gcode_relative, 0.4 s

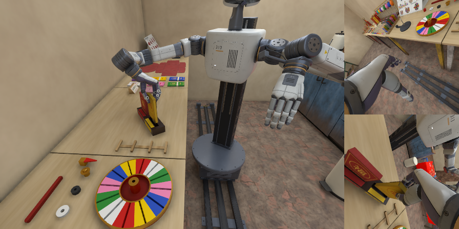R 545 -203 161, 21 27 -94, -91 40 -8, 11, tips 15 31 124, 21 56 126, 4 56 125, -12 55 121, -28 53 109. L 491 299 217, 1 0 -100, -100 1 -1, 96, tips 15 13 123, 21 -106 124, 4 -106 125, -13 -107 121, -28 -104 102. Base. Camera 1056 295 525, -68 -50 -54, -58 82 -4

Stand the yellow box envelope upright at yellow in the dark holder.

T1 G91 G1 X-0.5 Y-3.5 Z-14.3 A2.9 B-1.2 C-0.3 S0.0
T1 M100 (little) 1.7 0.7 -0.6
